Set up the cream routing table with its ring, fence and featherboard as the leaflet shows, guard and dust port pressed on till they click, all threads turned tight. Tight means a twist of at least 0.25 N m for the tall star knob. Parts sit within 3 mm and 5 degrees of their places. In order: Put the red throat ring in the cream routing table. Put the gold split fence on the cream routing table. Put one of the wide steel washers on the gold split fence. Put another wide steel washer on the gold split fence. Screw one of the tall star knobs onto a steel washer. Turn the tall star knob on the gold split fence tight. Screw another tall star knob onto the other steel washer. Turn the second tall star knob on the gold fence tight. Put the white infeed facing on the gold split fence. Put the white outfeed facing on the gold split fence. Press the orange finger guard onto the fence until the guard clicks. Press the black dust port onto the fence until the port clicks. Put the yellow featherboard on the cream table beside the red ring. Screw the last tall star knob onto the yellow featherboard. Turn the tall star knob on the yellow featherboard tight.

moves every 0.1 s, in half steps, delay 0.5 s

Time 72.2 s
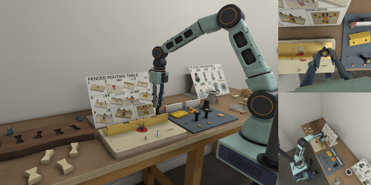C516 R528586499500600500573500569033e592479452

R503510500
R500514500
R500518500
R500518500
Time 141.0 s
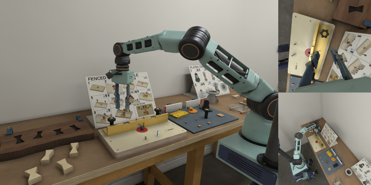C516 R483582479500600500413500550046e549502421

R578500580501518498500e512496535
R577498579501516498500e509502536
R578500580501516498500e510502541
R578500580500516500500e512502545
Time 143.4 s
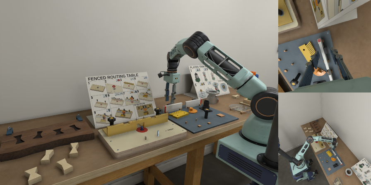C516 R554597548500600500450500586046e562506463

R500508500
hold
hold
R500500500500500500460
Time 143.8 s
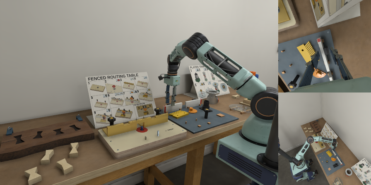C516 R555602548500600500450500586046e562507464

R500500500500500500460
R500500500500500500460
R500500500500500500464
hold
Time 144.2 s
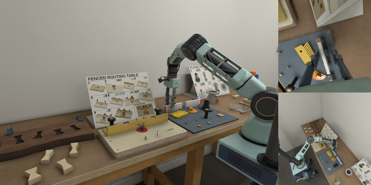C516 R555605548501600500450500586046e561508464

hold
hold
hold
R500482500
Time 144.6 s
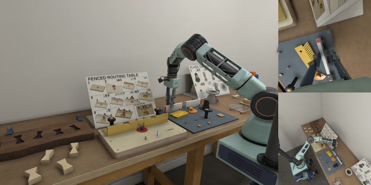C516 R555605548501600500450500586031e561508464

R500462500
R500434500
R498416499e513476489
R496408492e512474484
R491416481e511470478
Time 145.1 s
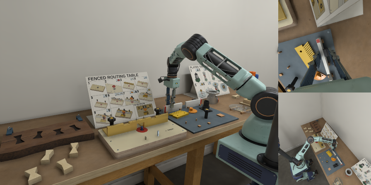C516 R555605548501600500450500586031e561508464

R481428462e507464463
R471448440e501464447
R465470421e496466433
R459484409e494466425
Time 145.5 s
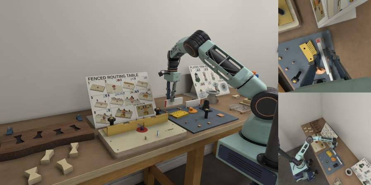C516 R555592548501600501450500586031e563504462

R457494406e498470427
R455498404e502472428
R457500406e504476432
R457500406497500500500e507480434
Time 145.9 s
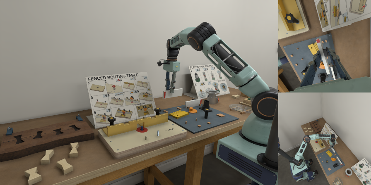C516 R551576540500600501450499586031e565496453

R455500404
R455500404
R455500404
R457504406
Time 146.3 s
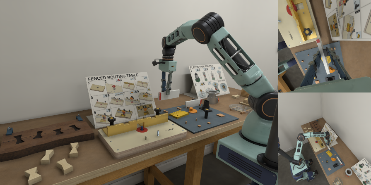C516 R541574520501600501450499586031e564489436

R464514423
R473528442
R485548465e485512480
R493560485
